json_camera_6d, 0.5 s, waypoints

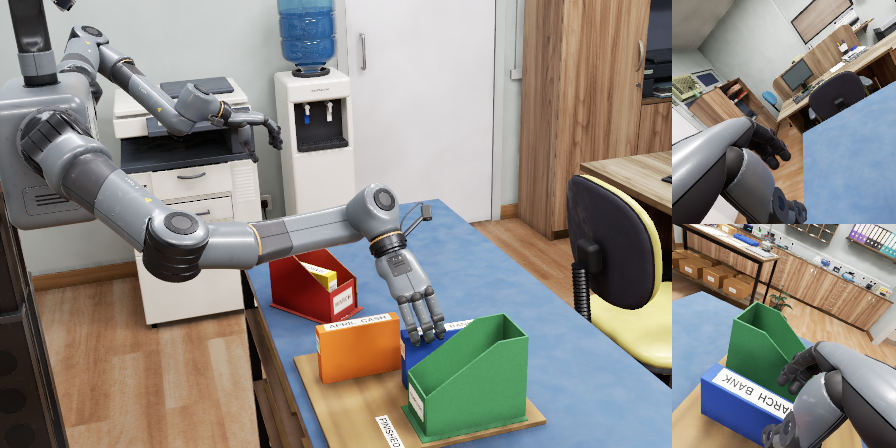R 157 171 1294, 29 88 39, 19 34 -92, 48, tips 17 14 123, 26 79 125, 6 79 125, -15 79 121. L -178 -185 1909, 34 80 49, -79 53 -31, 51, tips 17 -13 124, 27 -81 125, 6 -81 125, -16 -81 121. Base. Camera 765, -6 -93 -36
{"right": {"position": [0.157, 0.171, 1.294], "rotation": [0.937, -0.342, 0.065, 0.189, 0.343, -0.920], "gripper": 0.048, "thumb": [0.017, 0.014, 0.123], "index": [0.026, 0.079, 0.125], "middle": [0.006, 0.079, 0.125], "ring": [-0.015, 0.079, 0.121]}, "left": {"position": [-0.178, -0.185, 1.909], "rotation": [0.503, 0.284, -0.816, -0.794, 0.525, -0.306], "gripper": 0.051, "thumb": [0.017, -0.013, 0.124], "index": [0.027, -0.081, 0.125], "middle": [0.006, -0.081, 0.125], "ring": [-0.016, -0.081, 0.121]}, "base": [0.000, 0.000, 0.000]}

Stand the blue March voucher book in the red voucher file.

{"right": {"position": [0.157, 0.183, 1.298], "rotation": [0.937, -0.344, 0.064, 0.189, 0.343, -0.920], "gripper": 0.044, "thumb": [0.017, 0.017, 0.123], "index": [0.026, 0.076, 0.125], "middle": [0.006, 0.076, 0.125], "ring": [-0.015, 0.076, 0.121]}, "left": {"position": [-0.179, -0.185, 1.909], "rotation": [0.503, 0.284, -0.816, -0.794, 0.525, -0.306], "gripper": 0.051, "thumb": [0.017, -0.013, 0.124], "index": [0.027, -0.081, 0.125], "middle": [0.006, -0.081, 0.125], "ring": [-0.016, -0.081, 0.121]}, "base": [0.000, 0.000, 0.000]}
